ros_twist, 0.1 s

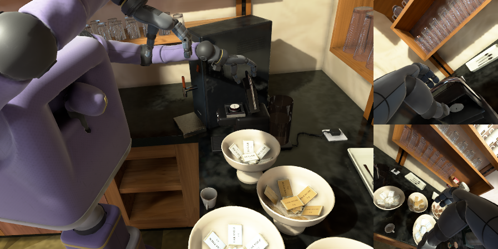R 409 71 1518, 0 0 -100, 100 0 0, 83, tips 17 -11 104, 26 92 107, 7 92 107. L 574 498 1257, 34 14 -93, -87 -33 -37, 50, tips 17 -7 106, 26 -73 107, 7 -73 107. Camera 626 -542 1728, -25 80 -55, 97 23 -11

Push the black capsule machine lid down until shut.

right_twist: {linear: {x: 0.000, y: 0.000, z: 0.000}, angular: {x: 0.00, y: 0.00, z: 0.00}}
right_gripper: {position: 0.083}
right_thumb: {thumb_x: 0.000, thumb_y: 0.000, thumb_z: 0.000}
right_index: {index_x: 0.000, index_y: 0.000, index_z: 0.000}
right_middle: {middle_x: 0.000, middle_y: 0.000, middle_z: 0.000}
left_twist: {linear: {x: -0.136, y: -0.030, z: -0.009}, angular: {x: -0.05, y: 0.13, z: 0.00}}
left_gripper: {position: 0.050}
left_thumb: {thumb_x: 0.000, thumb_y: 0.000, thumb_z: 0.000}
left_index: {index_x: 0.000, index_y: 0.000, index_z: 0.000}
left_middle: {middle_x: 0.000, middle_y: 0.000, middle_z: 0.000}
